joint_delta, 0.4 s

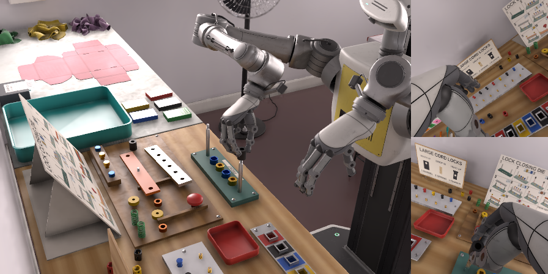R joints 91 54 -64 122 -112 81 -80, 518 -22 159, 1 31 -95, 100 -7 -1, 17, tips 15 32 134, 26 63 135, 7 66 135, -11 47 60. L joints 76 93 -38 134 90 -87 63, 518 320 296, 0 0 -100, -100 0 0, 104, tips 9 10 133, 25 -112 135, 7 -113 135, -11 -113 131. Torso joints 572. Base. Camera 1088 926 882, -37 -76 -53, -90 44 0

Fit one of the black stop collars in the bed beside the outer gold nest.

R474491483514461491518485t500509498i499495498m499495499r500500500 B500500500
